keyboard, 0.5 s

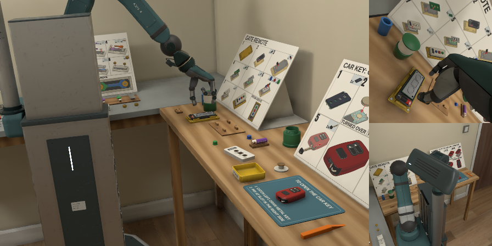R 42 444 1535, -1 99 -17, 97 5 25, 35, tips 15 12 124, 15 82 126, 7 44 74. Base. Camera 514, -2 32 95, 100 7 0

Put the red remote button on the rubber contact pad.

> d1 r3 s2 x19 thumb 0 6 0 index 0 -8 0
